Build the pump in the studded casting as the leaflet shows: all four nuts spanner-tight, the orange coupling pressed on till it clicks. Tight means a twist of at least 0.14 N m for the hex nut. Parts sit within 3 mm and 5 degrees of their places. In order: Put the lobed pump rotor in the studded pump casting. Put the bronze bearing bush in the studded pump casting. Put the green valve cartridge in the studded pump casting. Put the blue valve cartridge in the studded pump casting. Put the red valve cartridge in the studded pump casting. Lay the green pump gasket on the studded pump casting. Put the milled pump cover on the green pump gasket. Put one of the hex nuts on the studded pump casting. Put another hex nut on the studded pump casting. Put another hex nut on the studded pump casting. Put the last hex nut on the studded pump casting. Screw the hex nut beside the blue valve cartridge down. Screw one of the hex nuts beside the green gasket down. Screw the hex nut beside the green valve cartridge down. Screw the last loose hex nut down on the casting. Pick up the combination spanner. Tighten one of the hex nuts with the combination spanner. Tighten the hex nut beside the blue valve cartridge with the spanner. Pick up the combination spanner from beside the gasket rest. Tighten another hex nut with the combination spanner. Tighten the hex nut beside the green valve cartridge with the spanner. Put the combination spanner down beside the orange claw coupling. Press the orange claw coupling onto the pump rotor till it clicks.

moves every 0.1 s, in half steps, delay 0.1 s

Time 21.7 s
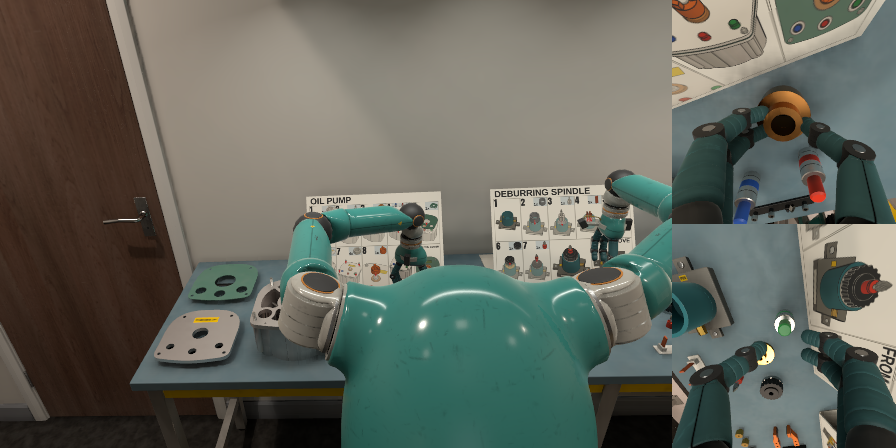C528 R675677513500600500518500598037t500472645i512527647m488527647e667609440 L542693516500600500591500458030t500524645i512476646m488477646e478623479

L500454502t500476491i500519494m500517494
L502426500t500474489i500522492m500520492
L500398498500498500500t500471487i500525491m500523491
L496386496500496500500t500470486i500526490
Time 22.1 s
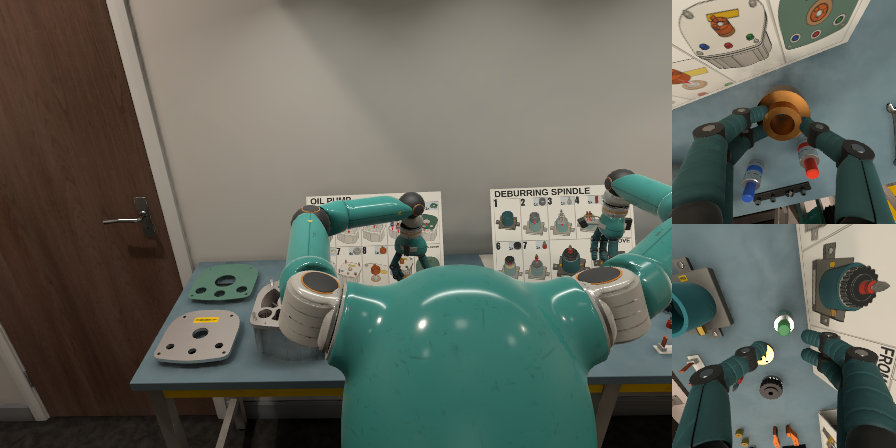C528 R675676514500600500518500598037t500472645i512527647m488527647e667609439 L541683516500600500591500458030t500524645i512475647m488477647e477618479

L478390493500494500500m500523491
L457402483498492500500
L431424474500490500500
L414444465500490500500
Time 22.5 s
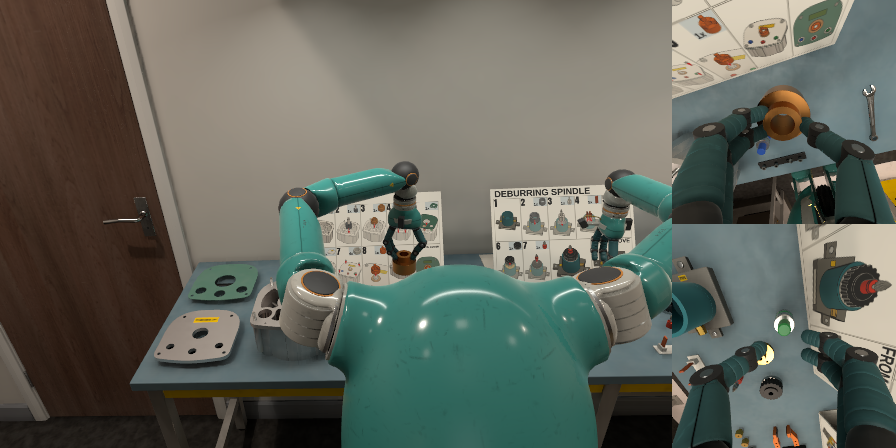C528 R675677513500600500518500598037t500472645i512527647m488527647e667609439 L535661514500600500593500463030t500524645i512476647m488477647e472607478

L404464462498490502500e406474468
L402474462498490502500e406478462
L400476460500490500500e407484454
L400476460500490500500e409486446
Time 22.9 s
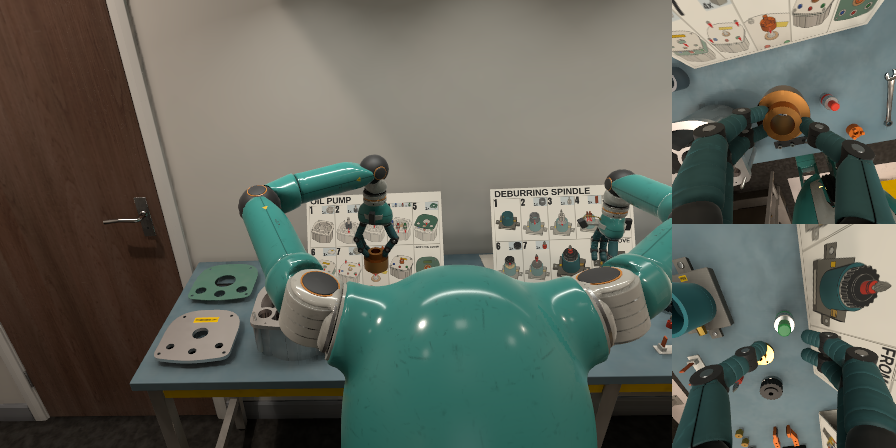C528 R675677513500600500518500598037t500472645i512527647m488527647e667609439 L514654505500600500596500470030t500524645i512476647m488477647e451601471

L400476460500492500500e415484441
L400480460498492500500e420486435
L402478462498490500500e428482432
L402474462500490500500
